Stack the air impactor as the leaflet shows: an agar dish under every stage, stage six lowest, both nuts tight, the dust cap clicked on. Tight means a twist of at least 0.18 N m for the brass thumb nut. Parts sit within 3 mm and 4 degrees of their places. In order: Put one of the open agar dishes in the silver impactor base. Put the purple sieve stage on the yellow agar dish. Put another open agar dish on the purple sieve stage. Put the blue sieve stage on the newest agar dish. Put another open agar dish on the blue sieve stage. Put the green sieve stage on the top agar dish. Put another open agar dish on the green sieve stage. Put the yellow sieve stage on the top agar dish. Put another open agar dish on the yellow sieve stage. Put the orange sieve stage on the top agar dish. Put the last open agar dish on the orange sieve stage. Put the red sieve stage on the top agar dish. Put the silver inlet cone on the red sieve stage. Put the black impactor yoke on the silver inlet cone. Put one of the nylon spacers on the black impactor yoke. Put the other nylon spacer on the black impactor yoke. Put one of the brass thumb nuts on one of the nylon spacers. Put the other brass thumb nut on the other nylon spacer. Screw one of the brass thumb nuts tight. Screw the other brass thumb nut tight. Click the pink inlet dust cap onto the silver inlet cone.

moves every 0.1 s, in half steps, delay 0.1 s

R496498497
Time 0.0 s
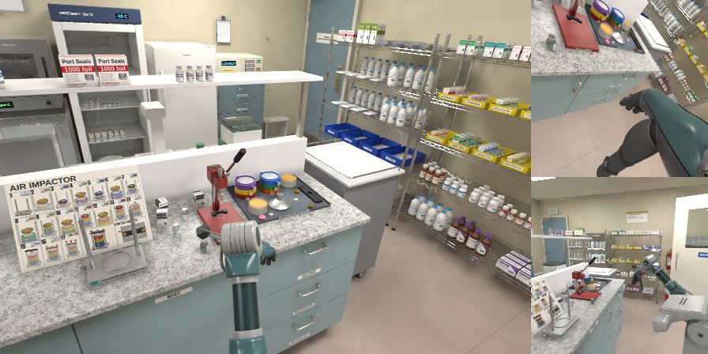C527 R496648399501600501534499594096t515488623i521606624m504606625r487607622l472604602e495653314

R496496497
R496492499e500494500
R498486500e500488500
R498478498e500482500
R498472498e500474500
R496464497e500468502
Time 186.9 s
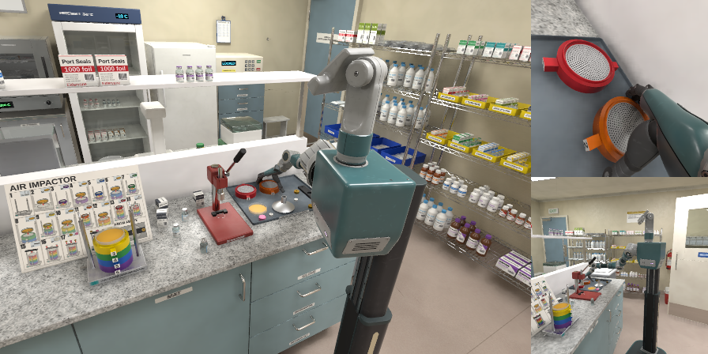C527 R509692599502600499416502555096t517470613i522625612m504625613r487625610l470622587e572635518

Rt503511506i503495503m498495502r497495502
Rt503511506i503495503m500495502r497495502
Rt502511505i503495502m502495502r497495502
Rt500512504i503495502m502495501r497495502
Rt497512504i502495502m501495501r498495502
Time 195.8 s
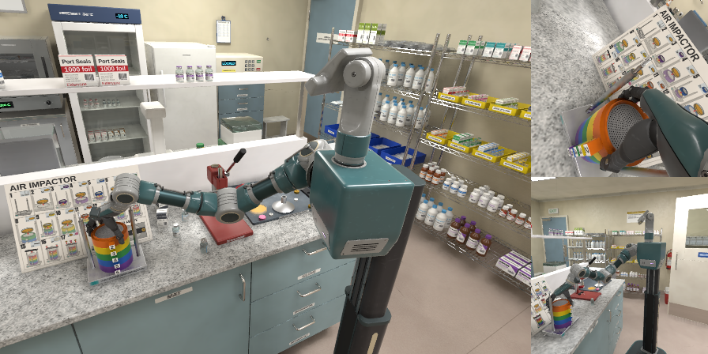C527 R377660448501600501407501537096t514498625i531609619m505615616r480610616l469622588e474639466

R501498499
hold
hold
R504498499
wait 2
Rt499506501i500498501m500498501r500497501l501500500
Rt500501500i500499500m500499500r500499500l501500500
Rt500499500i500501500m500501500r500501500l500501499
Rt500499500i500502499m500502499r500502499l500502498
Rt500498499i500503498m500503498r499502498
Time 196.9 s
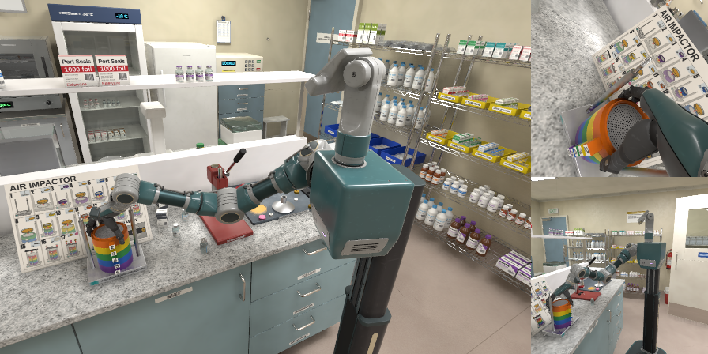C527 R377660448502600501407501537096t514496625i531610619m504616616r481612616l468622587e474639466

Rt498498499i500503498m500503498r499502498l500502497
Rt500492496i498510494m500508494r501505497
Rt502478490i494512493m500509494r503511495l501501498
Rt504473485i494513492m500509495r503510495l501501499
Rt500478487i494509494r504507496
Rt499489491i496506496m500503499r504508495l500503496
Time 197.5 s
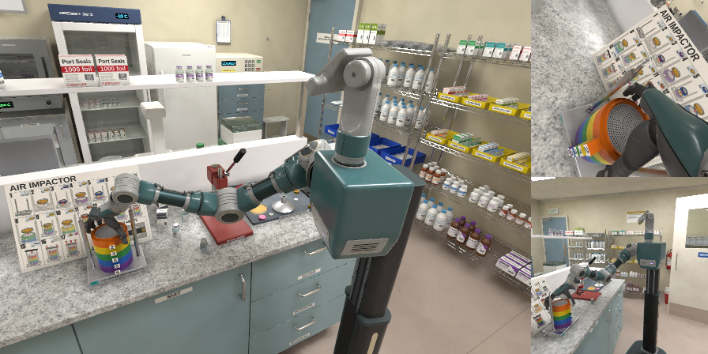C527 R377660448502600501407501537096t516476616i526624611m504627609r483622610l469622587e474638466

Rt499496496i497503498r503507496
R501496499t500503503i498497503m500497503r502499503l502496504
R496484501t500511509i499491508m500491508r501490509l502491509
R492472503t500512509i499488509m500489509r500487510l502488511
R493458502t500510506i500488509m500488509r500486509l500495505
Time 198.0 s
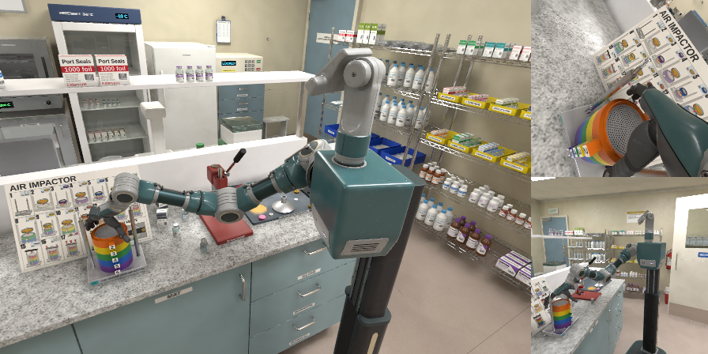C527 R377659448502600501407501537096t515469612i521626611m504626612r487625610l471618592e474638466

R503452489t500506503i500488508m500488508r500494504l500495503
R521458462i500496503m500495503r500495503
R540472430t500503502i500495503m500495503
R557484404t500504502
R569490400501498501500t500501500i500495502m500497501
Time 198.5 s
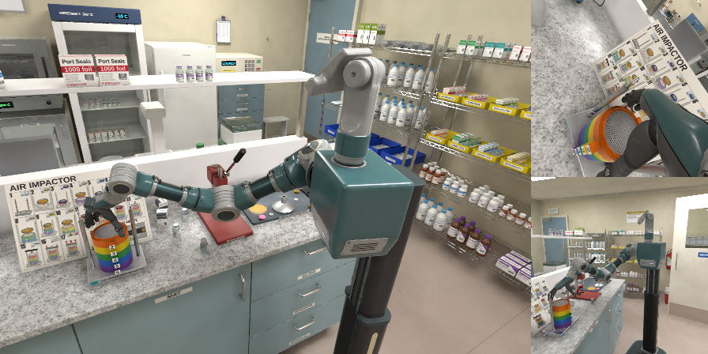C527 R379650441502600501407501537096t515480619i521612621m504612622r487612619l473605601e472636463

R580500424500492500500t500494496i500499500m499500500
R590510462499486499500t500501501
R599520516499478499500t500510503i500497501m500498500
R603528558500472500500t500523506i500490503m500494501e571556591
R599534585500468500500t501499500i500501500m500501500l499504498
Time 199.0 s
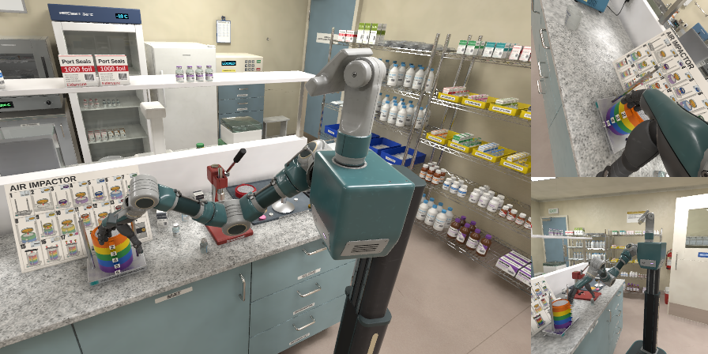C527 R401651427500600501404500528096t515483620i521609622m504610623r487611619l473605602e481647462

R593534596499468499500t500493499m500502500
R592534598500472497500
R591536596500474497500m500501500
R591538596500474500500
R591538596500478500500
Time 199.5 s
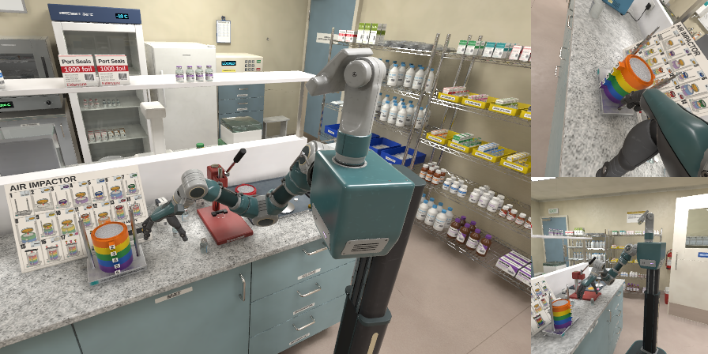C527 R425660451500600501400500501096t515484621i521610622m504610623r487611619l472609599e507657491

R593536593500480500500
R593536593499484499500
R595532592499490499500e648472543
R598526592500494500500e646474519
R600520592500500500500e643472502
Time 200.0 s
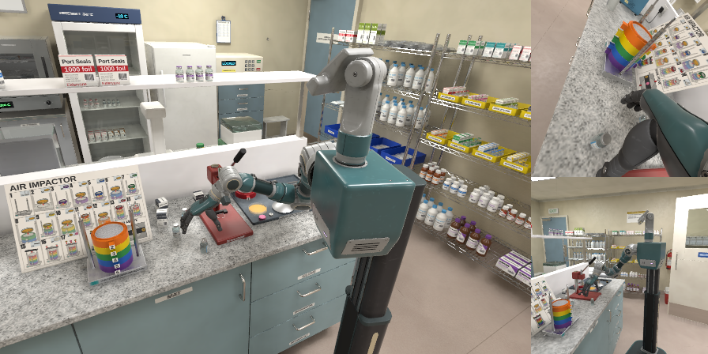C527 R450670476500600500401500484096t515483621i521610622m504610623r487611619l472609599e544651511

R600514592501506499500e636470487
R602508590501512499500
R600504592501518499500
R593500599501528499500
R581500606501538499500
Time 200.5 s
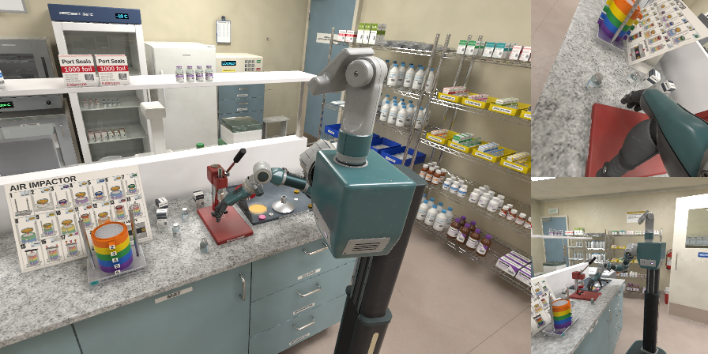C527 R476673501499600500400499491096t515483621i521610622m504610623r487611619l472609599e580644506

R567500615500548500500
R553500618500556500500
R534500614500560497500
R520506606500562497500
R511516595501558499500
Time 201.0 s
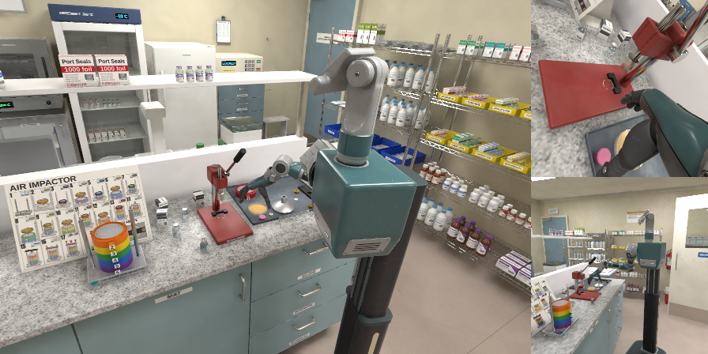C527 R494673534500600499408500540096t515483621i521610622m504610623r487611619l472609599e591643497

R507528576501548499500
R504540551501534499500
R499544530501520499500
R497536511503510500500
R497522503
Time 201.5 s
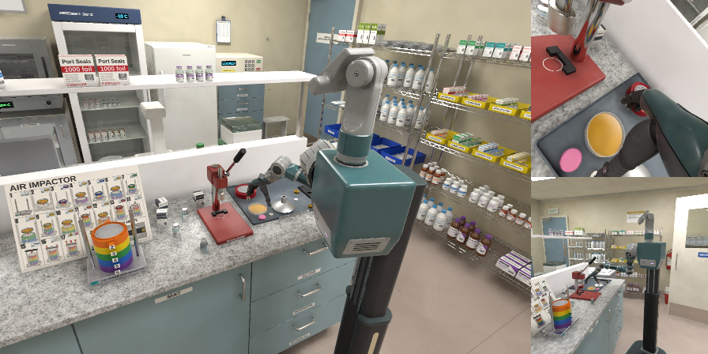C527 R496681550500600500426500567096t515483621i521610622m504610623r487611619l472609599e586649494

hold
R497502497
hold
hold
hold
